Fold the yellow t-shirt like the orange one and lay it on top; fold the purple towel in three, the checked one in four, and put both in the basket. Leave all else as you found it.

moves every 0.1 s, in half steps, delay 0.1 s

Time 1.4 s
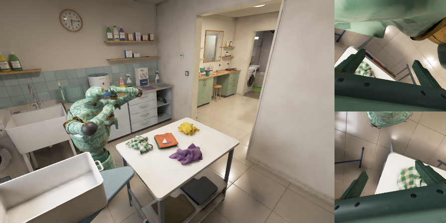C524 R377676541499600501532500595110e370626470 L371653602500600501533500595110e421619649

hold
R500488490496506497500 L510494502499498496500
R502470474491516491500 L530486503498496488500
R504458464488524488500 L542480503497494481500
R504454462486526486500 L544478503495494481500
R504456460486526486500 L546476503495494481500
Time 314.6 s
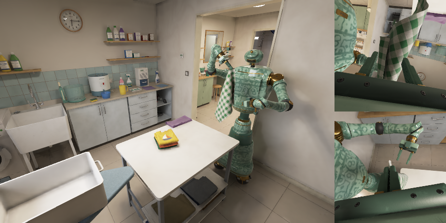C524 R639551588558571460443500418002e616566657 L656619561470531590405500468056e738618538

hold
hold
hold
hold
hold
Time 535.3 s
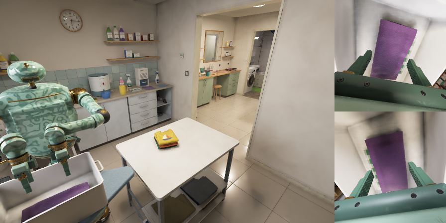C524 R338650379511598485440519578082e263611377 L369650403512598484560481422082e394606475

R493444509489500492507 L493444509491500493507
R494444509489500492500 L493444509491500493500
R492444511491500493504 L492444511491500493504
R488446514493500493500 L487446516491500494500
R485450520493500495504e493470493 L483450520493500495505
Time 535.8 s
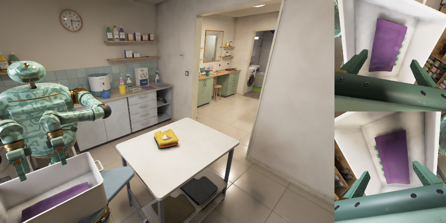C524 R336635382518595476441530575100e260602374 L367635405519595476558470424099e397597476

R482452524493500495500 L482452522493500495500
R482452524493500495505 L482452524493500495504e507466505
R482452522493500495500 L482452524493500495500e504464503
R485454520493500495500 L482454522495500495500e500462500
R490470513 L490470515497500495500
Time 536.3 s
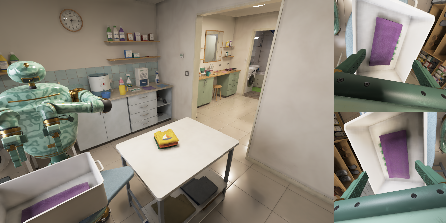C524 R332623387524592470443538573109e258593372 L363623411523592469556461427108e400588477

hold
L500500500
R500500500
hold
hold
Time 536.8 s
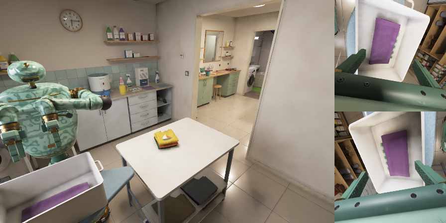C524 R331619388525592468444540572109e258589371 L362619413525591468556459428108e400584478

R500498502
R500498502 L498498500
hold
hold
hold
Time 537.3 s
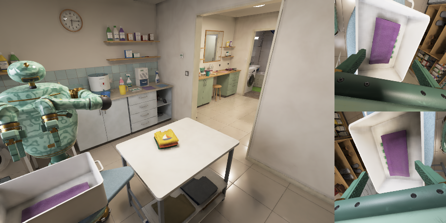C524 R331619389525592468444540572109e258589371 L362619412525591468556459428108e399584477

hold
hold
hold
hold
hold
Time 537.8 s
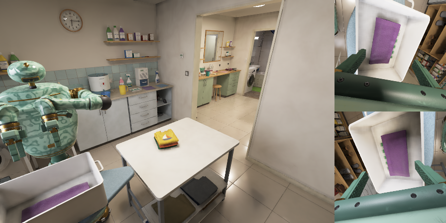C524 R331619389525592468444540572109e258589371 L362619413525591468556459428108e399584477

hold
hold
hold
hold
hold
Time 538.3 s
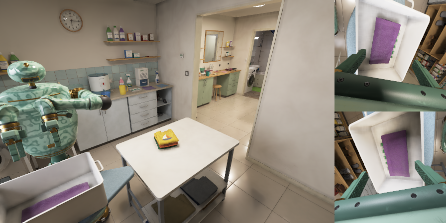C524 R331619389525592468444540572109e258589371 L362619413525591468556459428108e399584477

done
